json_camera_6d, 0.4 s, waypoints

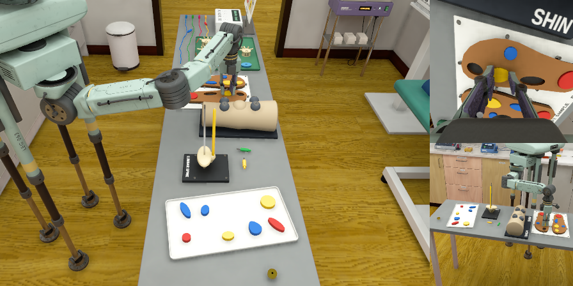R 52 -222 1357, -2 73 69, -97 14 -18, 29. Base. Camera 798, 3 -73 -68
{"arm": {"position": [0.052, -0.222, 1.357], "rotation": [0.232, 0.671, -0.704, -0.972, 0.144, -0.183], "gripper": 0.029}, "base": [0.000, 0.000, 0.000]}

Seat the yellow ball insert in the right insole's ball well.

{"arm": {"position": [0.052, -0.224, 1.355], "rotation": [0.233, 0.676, -0.699, -0.972, 0.184, -0.145], "gripper": 0.028}, "base": [0.000, 0.000, 0.000]}
